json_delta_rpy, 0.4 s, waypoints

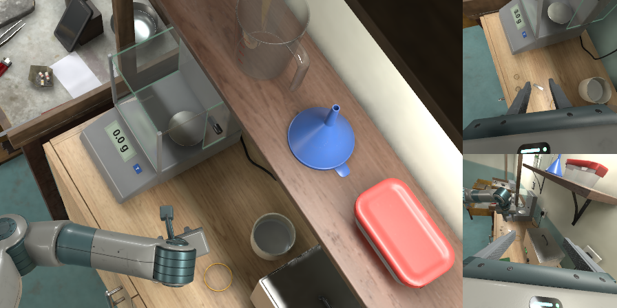R 605 -38 400, 45 81 -38, 89 -43 14, 128. L 593 441 129, 24 37 -90, 96 -22 16, 48. Camera 340 70 1720, 27 27 -92, 84 -53 9

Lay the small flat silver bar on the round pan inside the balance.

{"right": {"position": {"x": 0.0, "y": 0.0, "z": 0.2}, "rotation": {"roll": 0.1, "pitch": -0.1, "yaw": 0.1}}, "left": {"position": {"x": 5.1, "y": -18.7, "z": -58.6}, "rotation": {"roll": -4.3, "pitch": 10.2, "yaw": 14.3}}}
